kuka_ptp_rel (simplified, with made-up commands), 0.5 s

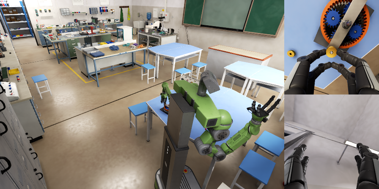R joints 5 -28 69 103 -4 46 -9, 324 -239 693, -9 -8 99, -99 -8 -9, 126, tips 18 -74 147, 18 74 147, -18 74 147, -18 -74 147. L joints 96 26 32 54 120 148 78, 27 727 88, 0 -1 -100, -59 -81 1, 22, tips 19 18 146, 18 -20 147, -18 -6 142, -18 5 142. Torso joints 639. Base. Camera -597 -882 1233, 18 84 -51, 98 -20 0

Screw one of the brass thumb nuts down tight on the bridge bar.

R: PTP_REL {A1 0.12, A2 -0.02, A3 0.00, A4 0.01, A5 0.06, A6 0.01, A7 0.07}
L: PTP_REL {A1 -1.88, A2 -2.15, A3 8.32, A4 -8.87, A5 5.16, A6 -6.34, A7 -55.21}
L: GRIP(8.2)
L: SET_thumb({thumb_x 0.1, thumb_y 11.4, thumb_z 4.9})
L: SET_index({index_x 1.0, index_y -15.7, index_z 7.7})
L: SET_middle({middle_x 0.0, middle_y -15.6, middle_z 6.7})
L: SET_ring({ring_x 0.0, ring_y 15.6, ring_z 6.8})
